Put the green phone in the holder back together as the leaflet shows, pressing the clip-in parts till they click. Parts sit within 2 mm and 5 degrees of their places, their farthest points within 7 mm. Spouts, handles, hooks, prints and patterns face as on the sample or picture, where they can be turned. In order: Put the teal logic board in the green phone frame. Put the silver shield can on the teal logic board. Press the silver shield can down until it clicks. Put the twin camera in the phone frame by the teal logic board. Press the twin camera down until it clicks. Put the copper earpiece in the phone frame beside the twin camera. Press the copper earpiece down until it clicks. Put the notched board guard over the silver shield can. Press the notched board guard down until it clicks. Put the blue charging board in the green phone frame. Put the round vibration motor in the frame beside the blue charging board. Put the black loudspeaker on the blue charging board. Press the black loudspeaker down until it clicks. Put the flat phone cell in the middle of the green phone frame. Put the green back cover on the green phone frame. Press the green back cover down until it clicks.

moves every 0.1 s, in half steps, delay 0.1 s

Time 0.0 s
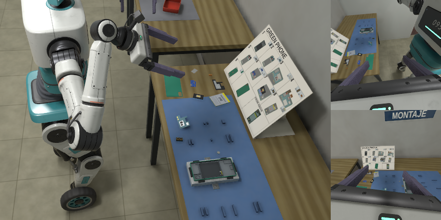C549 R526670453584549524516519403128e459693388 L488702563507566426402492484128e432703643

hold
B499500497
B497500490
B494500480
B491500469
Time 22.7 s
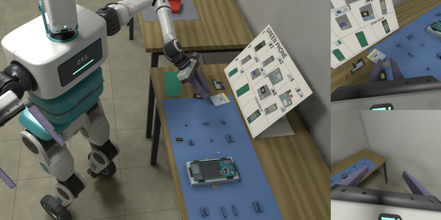C549 R441670348570548447433519429128e349693362 L572761495567571476466500406031e518689578

L515492394500482500500
L513492393498482499500
L513494393497482501500
L513496393499484502500
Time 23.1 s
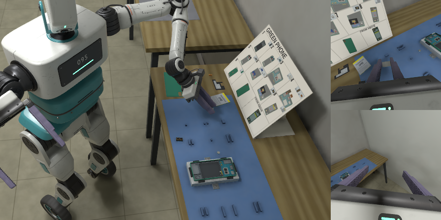C549 R441670348569549447432519429128e349693362 L575759472570571486480500402031e534685548

L513494393500484500500
L513496393500482500500e510498366
L513498393500482500500
L513498393501484498500
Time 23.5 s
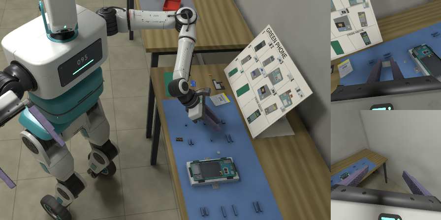C549 R441670348569549447432519429128e349693362 L579758449570571496494500400031e536686518

L513502393498484499500
L514504396498484499500
L514506402499486497500
L513508410499486497500
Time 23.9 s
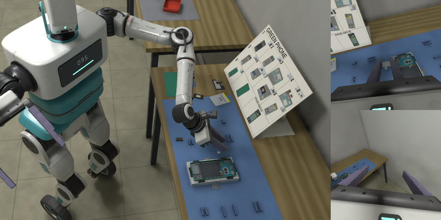C549 R441670348569549447432519429128e349693362 L582759426570571506508501400031e528691491

L512512423498490499500
L510516439498492499500
L510516461
L506516479501498498500
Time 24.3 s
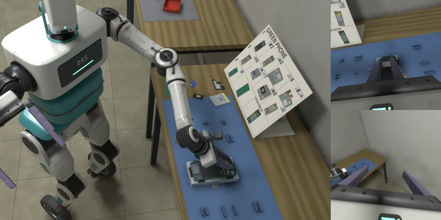C549 R441670348569549447432519429128e349693362 L583762411569571512517500401031e514699472

L506510491
hold
L504500500499502497500
hold
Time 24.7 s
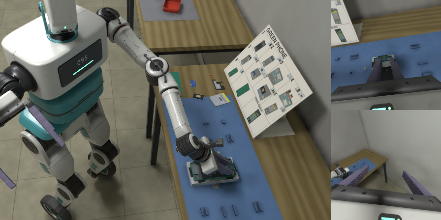C549 R441670348570549447433519429128e349693362 L584764409569571513517500402031e511701469

hold
hold
hold
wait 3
L501502498
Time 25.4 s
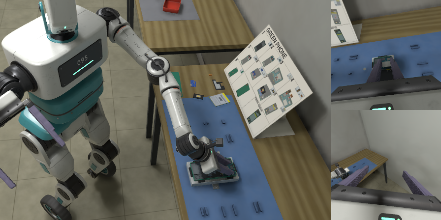C549 R441670348570549447433519429128e349693362 L584764409570571512517500401031e511701470

hold
L500504500
hold
L500502500
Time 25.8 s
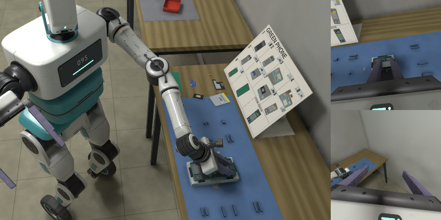C549 R441670348570549447433519429128e349693362 L584765409570571512517500401031e511701469

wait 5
L500500500500500500504
hold
hold
hold
